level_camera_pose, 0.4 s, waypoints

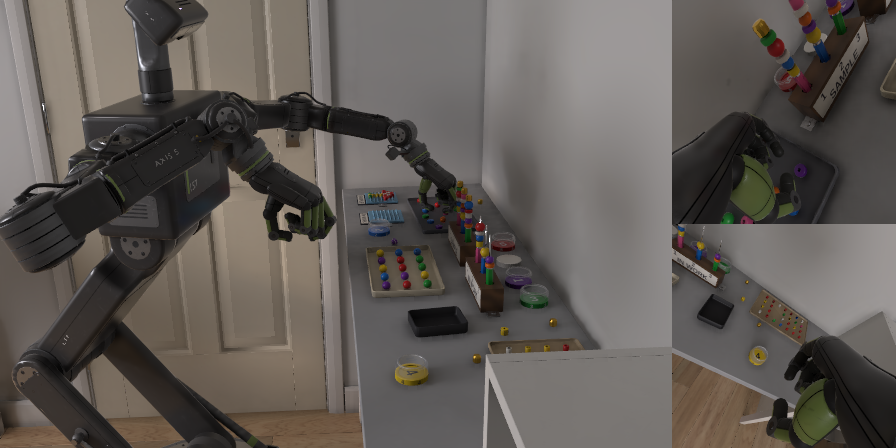R -72 420 1095, 1 100 1, 100 0 -9, 13, tips 17 27 106, 18 67 107, 7 44 74, -10 40 66, -21 39 60. L 236 616 1785, 0 100 0, -88 0 48, 11, tips 17 -29 106, 17 -66 108, 6 -43 74, -10 -40 66, -21 -39 59. Base. Camera 660, -1 34 94, 100 4 0
R482605524501600501600500491013t500500500i500500500m500500500r500500500l500500500 L559654696500600500412500548011t500500500i500500500m500500500r500500500l500500500 B500500500

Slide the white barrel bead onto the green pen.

R482605524501600501600499491013t500499500r500501500 L560654698500600500407500538011t500499500i500502499m500499500r500500499
